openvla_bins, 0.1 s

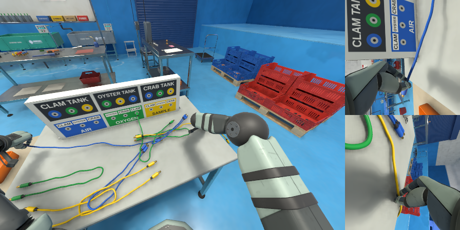R 230 85 739, 50 66 56, 9 -68 73, 0, tips 13 33 105, 14 46 106, 6 37 63, -8 34 56. L -677 139 530, -55 54 64, -14 69 -71, 0, tips 13 -32 105, 13 -47 106, 6 -38 53, -9 -35 47. Base. Head 7 41. Camera 1369, 0 -75 -66

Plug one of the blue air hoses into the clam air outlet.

128 128 128 128 128 128 0 128 128 128 128 128 128 128 128 128 128 128 128 128 128 128 128 128 128 0 128 128 128 128 128 128 128 128 128 128 128 128 128 128 128 128 128
